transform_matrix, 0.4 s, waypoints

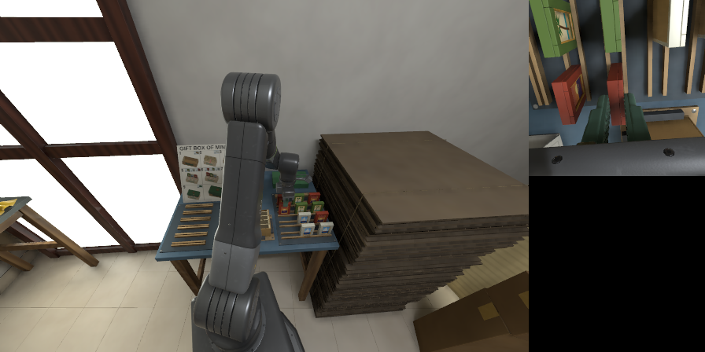R 403 -312 914, 0 0 -100, -96 27 0, 15. Base. Camera -88 -31 1530, 73 -26 -63, -34 -94 0
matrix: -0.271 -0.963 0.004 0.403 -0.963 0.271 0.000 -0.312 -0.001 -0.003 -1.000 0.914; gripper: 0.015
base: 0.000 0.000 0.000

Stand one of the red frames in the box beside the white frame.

matrix: -0.271 -0.963 0.004 0.402 -0.963 0.271 0.000 -0.295 -0.001 -0.004 -1.000 0.988; gripper: 0.008
